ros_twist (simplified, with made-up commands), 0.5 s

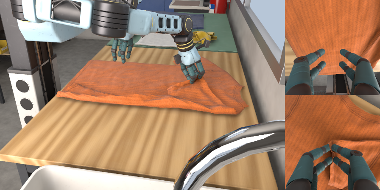R 570 -13 889, 29 17 -94, 50 -87 0, 0, tips 19 -9 128, 19 5 127, -19 8 129, -19 -7 128. L 273 31 940, -14 2 -99, -10 -100 0, 36, tips 18 26 131, 19 -26 131, -19 -26 131, -19 26 131. Base. Camera 570 -1003 1335, -18 86 -47, 98 20 -1

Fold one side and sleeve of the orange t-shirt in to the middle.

right_twist: {linear: {x: 0.054, y: 0.026, z: 0.000}, angular: {x: 0.00, y: 0.00, z: -0.01}}
right_gripper: {position: 0.000}
right_thumb: {thumb_x: 0.000, thumb_y: 0.000, thumb_z: 0.000}
right_index: {index_x: 0.000, index_y: 0.000, index_z: 0.000}
right_middle: {middle_x: 0.000, middle_y: 0.000, middle_z: 0.000}
right_ring: {ring_x: 0.000, ring_y: 0.000, ring_z: 0.000}
left_twist: {linear: {x: 0.000, y: -0.001, z: 0.000}, angular: {x: 0.00, y: 0.00, z: 0.00}}
left_gripper: {position: 0.036}
left_thumb: {thumb_x: 0.000, thumb_y: 0.000, thumb_z: 0.000}
left_index: {index_x: 0.000, index_y: 0.000, index_z: 0.000}
left_middle: {middle_x: 0.000, middle_y: 0.000, middle_z: 0.000}
left_ring: {ring_x: 0.000, ring_y: 0.000, ring_z: 0.000}
cmd_vel: {linear: {x: -0.054, y: -0.036}, angular: {z: 0.015}}
